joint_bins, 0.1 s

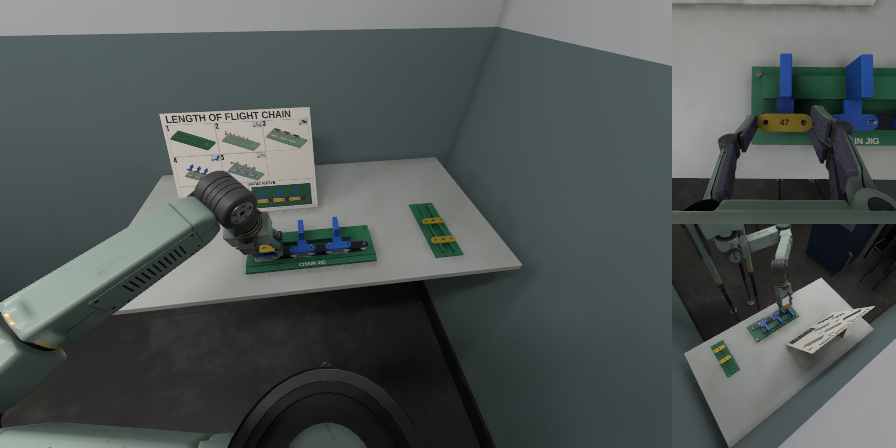R joints -90 95 79 132 95 79 -47, 637 142 60, 38 2 -93, 5 -100 0, 66. Torso joints 617. Base. Camera 237 -7 529, 70 -6 -71, -8 -100 0

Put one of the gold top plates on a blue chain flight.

128 128 128 128 128 128 128 120 128 128 128 128
